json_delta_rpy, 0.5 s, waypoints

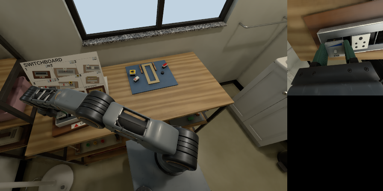R 427 523 106, 12 2 -99, 12 -99 0, 43. Base. Camera 9 148 713, 55 -15 -82, -26 -97 0

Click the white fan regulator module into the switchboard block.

{"arm": {"position": {"x": -0.4, "y": 0.4, "z": -12.5}, "rotation": {"roll": -0.6, "pitch": -0.4, "yaw": -0.5}, "grip": 0.37}, "base": {"forward": 0.0, "left": 0.0, "turn_left": -0.1}}
